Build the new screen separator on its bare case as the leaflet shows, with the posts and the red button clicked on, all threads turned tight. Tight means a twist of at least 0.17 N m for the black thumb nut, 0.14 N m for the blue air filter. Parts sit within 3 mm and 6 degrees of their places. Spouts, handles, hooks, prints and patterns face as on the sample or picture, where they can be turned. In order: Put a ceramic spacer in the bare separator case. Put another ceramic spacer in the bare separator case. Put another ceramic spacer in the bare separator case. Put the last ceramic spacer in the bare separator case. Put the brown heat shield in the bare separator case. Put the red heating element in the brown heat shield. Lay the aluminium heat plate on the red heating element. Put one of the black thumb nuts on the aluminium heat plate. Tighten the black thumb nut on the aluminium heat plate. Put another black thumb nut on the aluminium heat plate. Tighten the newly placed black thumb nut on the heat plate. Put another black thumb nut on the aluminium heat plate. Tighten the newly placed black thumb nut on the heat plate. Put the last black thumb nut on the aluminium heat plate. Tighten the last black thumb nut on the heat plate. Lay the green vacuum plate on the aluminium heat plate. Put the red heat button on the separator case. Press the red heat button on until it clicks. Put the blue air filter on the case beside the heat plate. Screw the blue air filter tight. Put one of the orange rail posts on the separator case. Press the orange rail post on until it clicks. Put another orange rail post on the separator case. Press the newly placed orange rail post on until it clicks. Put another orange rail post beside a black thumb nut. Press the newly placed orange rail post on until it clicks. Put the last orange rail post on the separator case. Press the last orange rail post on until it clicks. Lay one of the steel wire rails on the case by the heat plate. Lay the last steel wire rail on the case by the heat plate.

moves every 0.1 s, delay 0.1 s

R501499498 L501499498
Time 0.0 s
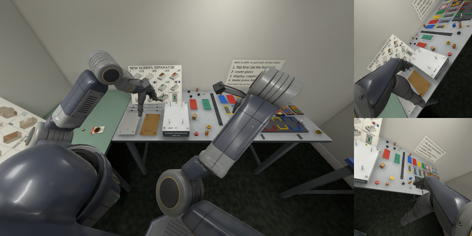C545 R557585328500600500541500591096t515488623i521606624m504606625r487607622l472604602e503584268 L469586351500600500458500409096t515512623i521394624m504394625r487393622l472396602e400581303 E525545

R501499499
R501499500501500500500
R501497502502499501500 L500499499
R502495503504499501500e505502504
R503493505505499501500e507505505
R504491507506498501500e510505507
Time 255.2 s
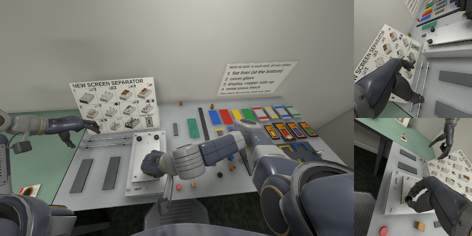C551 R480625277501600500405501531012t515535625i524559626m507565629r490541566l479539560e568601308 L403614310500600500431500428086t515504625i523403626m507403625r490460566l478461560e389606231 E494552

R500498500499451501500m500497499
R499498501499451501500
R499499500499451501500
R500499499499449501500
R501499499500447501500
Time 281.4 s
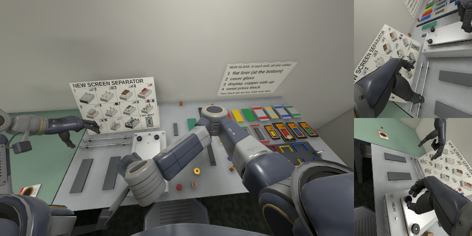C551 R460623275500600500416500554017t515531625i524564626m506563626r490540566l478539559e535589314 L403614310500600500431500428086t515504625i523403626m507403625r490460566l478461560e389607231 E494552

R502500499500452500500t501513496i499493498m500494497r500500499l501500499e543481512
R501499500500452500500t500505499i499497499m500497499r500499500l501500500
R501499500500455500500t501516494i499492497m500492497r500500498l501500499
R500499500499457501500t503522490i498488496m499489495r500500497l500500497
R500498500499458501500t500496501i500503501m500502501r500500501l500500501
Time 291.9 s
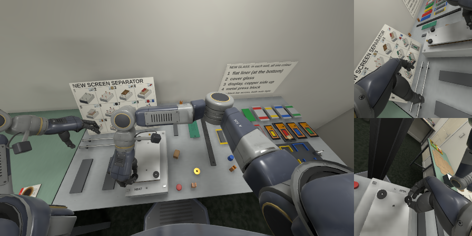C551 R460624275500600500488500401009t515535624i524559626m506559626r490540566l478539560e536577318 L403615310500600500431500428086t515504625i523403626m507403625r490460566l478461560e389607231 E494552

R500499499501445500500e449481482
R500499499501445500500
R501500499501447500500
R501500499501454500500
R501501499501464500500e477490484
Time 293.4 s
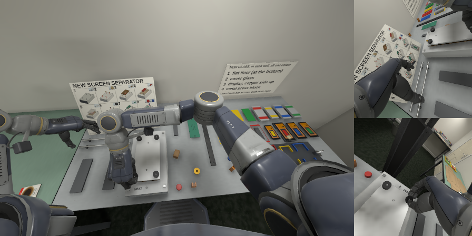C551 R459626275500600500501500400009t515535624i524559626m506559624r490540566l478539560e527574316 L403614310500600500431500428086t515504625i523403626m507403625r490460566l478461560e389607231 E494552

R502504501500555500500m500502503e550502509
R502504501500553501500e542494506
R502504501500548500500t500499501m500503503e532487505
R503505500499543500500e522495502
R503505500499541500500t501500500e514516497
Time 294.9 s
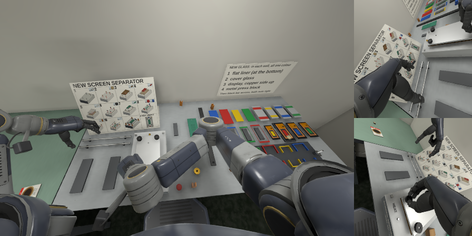C551 R460625275500600501424499565011t515535625i524559626m506561628r490540566l478539560e534598309 L403615310500600500431500428086t515504625i523403626m507403625r490460566l478461560e389607232 E494552

R502498500500465500500m500498498
R501499499500454500500m500497497
R501499499500450500500
R501498500500451501500m500499499
R500498500499452501500
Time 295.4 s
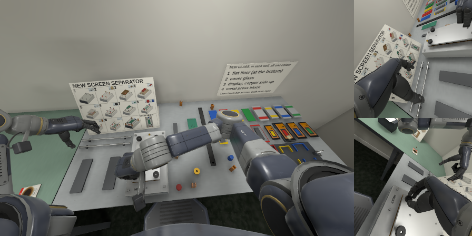C551 R460624275501600501400501495010t515535625i524559626m506560625r490540566l478539560e550594313 L403614310500600500431500428086t515504625i523403626m507403625r490460566l478461560e389607231 E494552

R500499500499452500500
R500499500499452500500
R500499500500449501500
R500499499500446501500
R500499499500445500500
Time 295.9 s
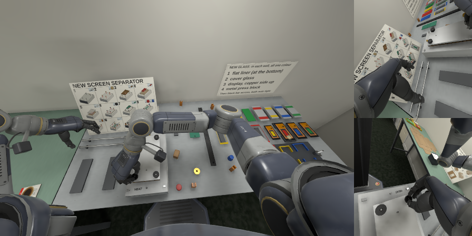C551 R460624276500600501436501423010t515535625i524559626m506559625r490540566l478539560e547589316 L403615310500600500431500428086t515504625i523403626m507403625r490460566l478461560e389607231 E494552

R500500499500445500500e451480496
R500500498500445500500
R500499499500445500500e451476487
R501500499500445500500e452466485
R501500499501446500500e455457483
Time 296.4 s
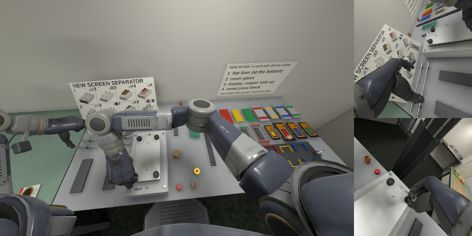C551 R459624275500600500543500410010t515535625i524559626m506559625r490540566l478539560e521580312 L403614310500600500431500428086t515504625i523403626m507403625r490460566l478461560e389607231 E494552

R501499499501452500500
R501499499500461500500e474486483
R501505499500476500500
R501510500
R502509500500510500500
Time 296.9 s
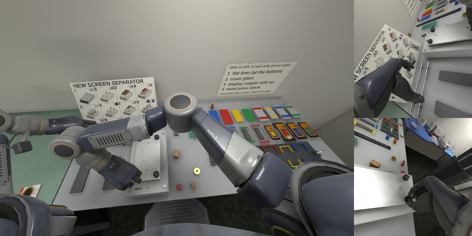C551 R459625275500600500591500458010t515535625i524559626m506559625r490540566l478539560e505567304 L403615310500600500431500428086t515504625i523403626m507403625r490460566l478461560e389607231 E494552

R501504500500527501500e515507511
R500504500501541501500e525509517
R500504500501551500500t501500500e536513521
R501504501500556500500m500501502e545514523
R501504501500557501500e551512522
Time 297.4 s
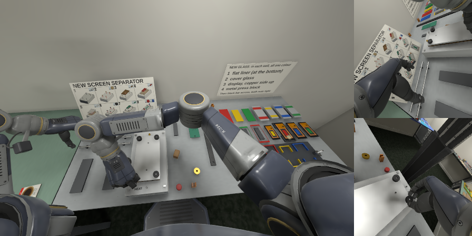C551 R459626275500600501547501412009t515535625i524560626m506558624r490540566l478539560e515571311 L403615310500600500431500428086t515504625i523403626m507403625r490460566l478461560e389607232 E494552

R502504501500557501500e554510519
R502504501500557500500m500502503e553508514
R502504501500556500500e550502510
R502504501500554500500e544495507
R502504501500549500500e533488505
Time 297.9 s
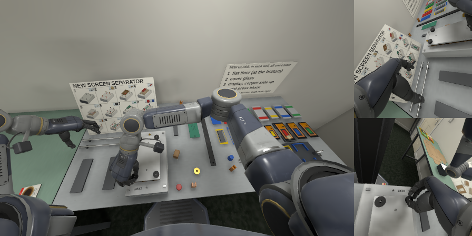C551 R459626275500600501448501415009t515535625i524559626m506558624r490540566l478539560e542574320 L403615310500600500431500428086t515504625i523403626m507403625r490460566l478461560e389607232 E494552

R503505501500543500500m500503503e523481504
R503505500500539500500e512484502
R503505499499537500500e507506499
R503505499499538500500m500504503e503534495
R504505499499539499500t499500500e495537494
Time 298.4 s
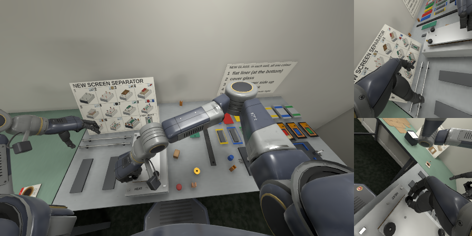C551 R459626275499600501404499474009t515535625i524559626m506558625r490540566l478539560e552568321 L403615310500600500431500428086t515504625i523403626m507403625r490460566l478461560e389607232 E494552

R503505499499543499500
R502505499499547500500m501504503
R502505499499546500500
R502505499499542500500e459515488
R502502498499530499500t501500500m500505504
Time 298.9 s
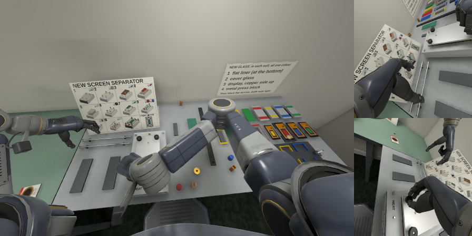C551 R459626275499600501414499551009t515534625i524559626m507558625r490540566l478539560e541583317 L403614310500600500431500428086t515504625i523403626m507403625r490460566l478461560e389607232 E494552

R503496498499514499500
R503494499m500505503
Rm500503501
Rm500498498
Rm500496497
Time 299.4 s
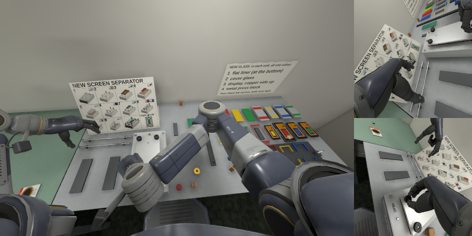C551 R460624275500600501425500566012t515534625i524559626m507563628r490540566l478539560e532584315 L403614310500600500431500428086t515504625i523403626m507403625r490460566l478461560e389607231 E494552

hold
R500499499500493500500
R501499499500478500500
R502500499500465500500e538489511
R502500500500457500500e542482511
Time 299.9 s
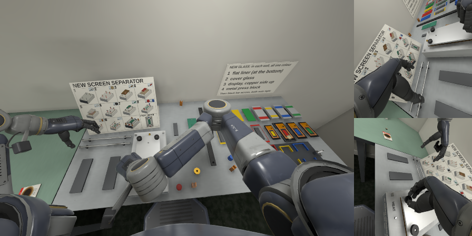C551 R460624275500600500416500555010t515535625i524559626m507559626r490540566l478539560e537584316 L403614310500600500431500428086t515504625i523403626m507403625r490460566l478461560e389607232 E494552

R502500500500454500500e538476510
R501499499500456501500
R500498500499459501500
R500499500499461500500
R500499500500461501500
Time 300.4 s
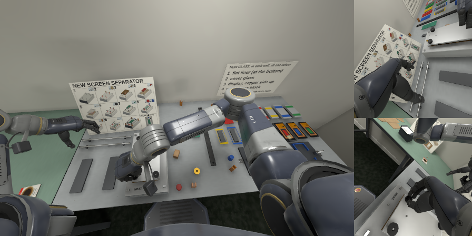C551 R460624275501600501404501471010t515535625i524559626m507559626r490540566l478539560e553574320 L403614310500600500431500428086t515504625i523403626m507403625r490460566l478461560e389607231 E494552

R500499500500461501500
R501500499500457500500
R501500499500451500500e468507496
R500499499500448500500
R500499499500446500500e451496491
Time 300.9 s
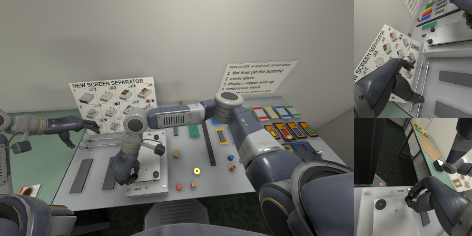C551 R460624275500600501448501414010t515535625i524559626m507559626r490540566l478539560e544577319 L403614310500600500431500428086t515504625i523403626m507403625r490460566l478461560e389607231 E494552

R501500498500445500500e448488488
R501500499501445500500e446483484
R500500499501445500500
R500499499500445500500e453483477
R501500499501449500500e461481478
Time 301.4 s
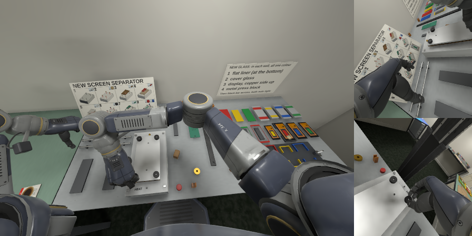C551 R459624275500600500556500417010t515535625i524559626m507559626r490540566l478539560e518572312 L403615310500600500431500428086t515504625i523403626m507403625r490460566l478461560e389607231 E494552

R501499500501457500500
R502503500501471500500
R502509499500487500500
R501509499500505500500e500503500
R500505500501522500500e510504507
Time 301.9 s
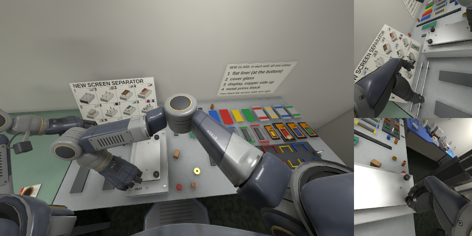C551 R460626275500600500591500458009t516534625i524559626m507558624r490540566l478539560e505568304 L403615310500600500431500428086t515504625i523403626m507403625r490460566l478461560e389607231 E494552

R500504500501537501500t499500500e522509515
R501505501500549501500e535512522
R501505501500555501500e544513524
R501504501500556500500e548513522
R501504501500557500500m499501503e552511519
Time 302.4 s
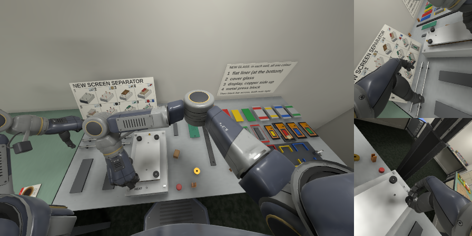C551 R459626275499600500534501406010t515535625i524559626m507559624r490540566l478539560e518571313 L403615310500600500431500428086t515504625i523403626m507403625r490460566l478461560e389607232 E494552

R501504501500557500500e555507516
R501505501500556500500e553503512
R502505502500555500500e546496508
R502505502500551500500m500503503e538488506
R502505501500544500500e525482504
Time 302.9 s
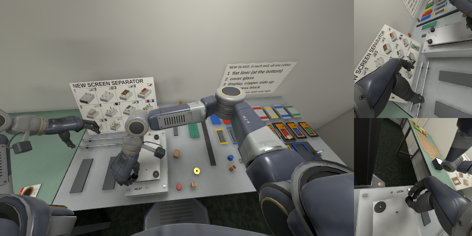C551 R459626275500600501445500416009t515535625i524559626m506558625r490540566l478539560e544572320 L403614310500600500431500428086t515504625i523403626m507403625r490460566l478461560e389607232 E494552

R503505501500539500500m501504503
R503505500500537499500e508495501
R504506500499537499500e505520498
R504505500499537499500t501500500e500529497
R504506499499539499500m501504503
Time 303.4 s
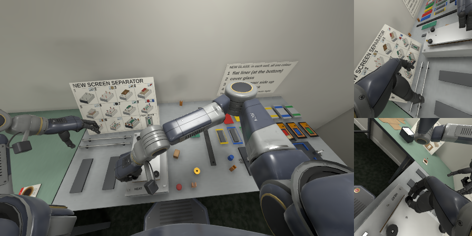C551 R459626275499600501402499482009t515535625i524559626m506558625r490540566l478539560e552569321 L403614310500600500431500428086t515504625i523403626m507403625r490460566l478461560e389607232 E494552

R503506499500544499500
R502505498499547500500m500504503
R502505498499544500500e459517490
R503504498499537500500e461511488
R503499498499522499500
